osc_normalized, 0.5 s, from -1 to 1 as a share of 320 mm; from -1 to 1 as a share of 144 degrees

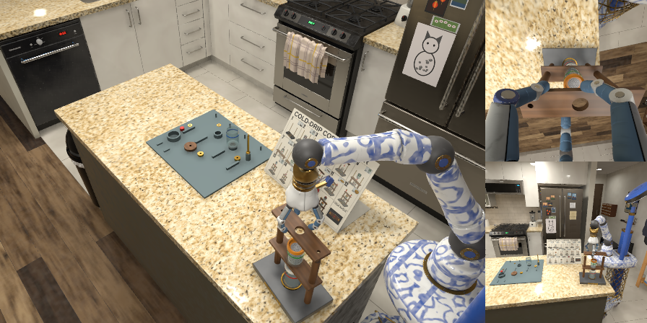R 396 371 298, -2 1 -100, -77 63 2, 63, tips 0 -38 146, 31 15 146, -41 23 147. Base. Camera -25 926 1163, 56 -47 -68, -64 -77 0

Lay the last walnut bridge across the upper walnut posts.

[0.001, 0.001, -0.019, 0.000, 0.000, -0.002, 0.31, 0.000, 0.000, 0.000, 0.000, 0.000, 0.000, 0.000, 0.000, 0.000, 0.000, 0.000, 0.000]
